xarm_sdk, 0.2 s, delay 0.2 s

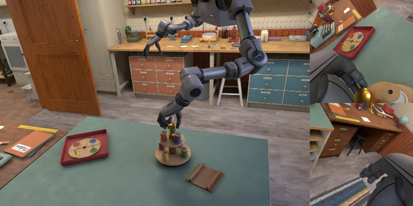R 350 -360 276, 0 0 -100, 100 0 0, 96, tips 15 -12 123, 26 105 124, 5 106 125, -16 106 122, -40 102 103. L 466 489 184, -2 1 -100, -87 49 2, 38, tips 15 -21 125, 23 -74 125, 5 -74 125, -11 -40 65, -27 -38 58. Base. Camera 691 1377 763, -16 -88 -45, -97 22 -9
right.set_servo_cartesian([349.8, -359.8, 275.7, -180.0, -0.1, 90.0])
right.set_gripper_position(850)
right.move_thumb(15.0, -12.1, 123.1)
right.move_index(25.9, 105.4, 124.4)
right.move_middle(5.0, 106.3, 125.3)
right.move_ring(-16.1, 106.2, 121.7)
right.move_little(-39.7, 102.0, 103.2)
left.set_servo_cartesian([466.5, 488.6, 183.7, 178.9, -0.3, -119.1])
left.set_gripper_position(336)
left.move_thumb(14.5, -20.6, 124.8)
left.move_index(22.9, -73.6, 125.5)
left.move_middle(5.0, -73.5, 125.4)
left.move_ring(-11.3, -40.2, 64.6)
left.move_little(-27.3, -38.5, 57.9)
base.move(0.0, 0.0, 0.0)

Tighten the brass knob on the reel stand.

right.set_servo_cartesian([350.1, -360.2, 275.6, -180.0, 0.0, 90.0])
left.set_servo_cartesian([467.4, 488.0, 184.6, 179.7, 0.1, -71.8])
left.move_thumb(14.7, -20.7, 124.8)
left.move_index(22.7, -73.5, 125.5)
left.move_middle(5.0, -73.6, 125.4)
left.move_ring(-11.4, -40.3, 65.8)
left.move_little(-27.3, -37.6, 59.3)
